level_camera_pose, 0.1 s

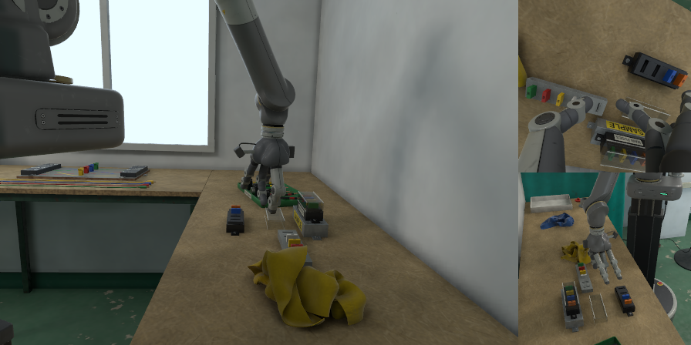R 32 228 875, -2 100 5, -35 -6 94, 40, tips 0 -33 176, 30 125 157, 0 30 178, -30 124 157. Base. Camera 338, 1 17 99, 100 -3 0
R508557469498600505465494594040t500500500i500500500m500500500r500500500 B500500500

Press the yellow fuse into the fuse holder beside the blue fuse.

R513557462496600504435494575040i500499501r500500501
